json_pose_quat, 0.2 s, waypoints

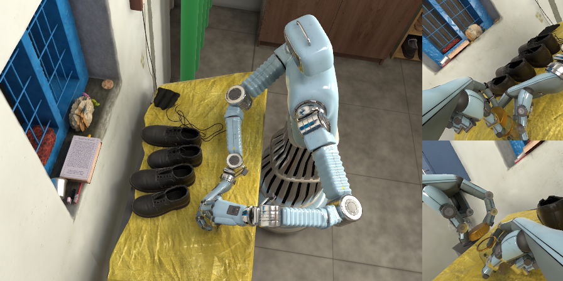R 420 493 767, -42 83 -38, 88 47 6, 44, tips 16 62 128, 26 121 128, 7 123 128, -10 65 58, -22 62 51. L 423 495 839, 0 0 -100, -95 31 0, 38, tips 17 -62 127, 26 -116 128, 6 -116 128, -10 -65 57, -22 -62 51. Camera 518 1062 2195, -4 -55 -84, -100 -4 7
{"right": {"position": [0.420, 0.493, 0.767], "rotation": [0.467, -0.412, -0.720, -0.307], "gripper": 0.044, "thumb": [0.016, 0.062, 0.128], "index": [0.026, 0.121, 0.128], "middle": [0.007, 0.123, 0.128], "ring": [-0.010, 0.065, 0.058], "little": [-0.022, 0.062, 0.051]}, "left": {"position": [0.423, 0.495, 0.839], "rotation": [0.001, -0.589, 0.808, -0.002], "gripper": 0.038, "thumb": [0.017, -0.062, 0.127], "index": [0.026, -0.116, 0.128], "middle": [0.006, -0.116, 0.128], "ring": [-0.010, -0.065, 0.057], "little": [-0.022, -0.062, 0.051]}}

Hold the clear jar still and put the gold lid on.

{"right": {"gripper": 0.029, "thumb": [0.017, 0.079, 0.125], "index": [0.024, 0.105, 0.125], "middle": [0.007, 0.105, 0.124], "ring": [-0.011, 0.065, 0.057], "little": [-0.021, 0.062, 0.050]}, "left": {"position": [0.423, 0.494, 0.838], "rotation": [0.000, -0.588, 0.809, -0.002], "gripper": 0.023, "thumb": [0.018, -0.078, 0.125], "index": [0.025, -0.103, 0.126], "middle": [0.006, -0.104, 0.125], "ring": [-0.010, -0.065, 0.058], "little": [-0.021, -0.062, 0.051]}}
